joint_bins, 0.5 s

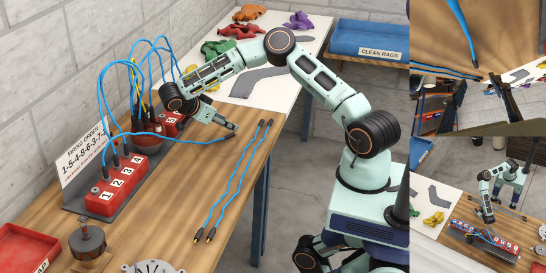R joints -149 -63 -122 83 -75 112 -23, 498 -161 73, -39 -66 -64, 86 -51 0, 64. Torso joints 312. Base. Camera 52 1094 924, 32 -76 -56, -93 -38 -2

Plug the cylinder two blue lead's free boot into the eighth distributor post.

127 115 121 126 121 120 133 49 128 128 128 128
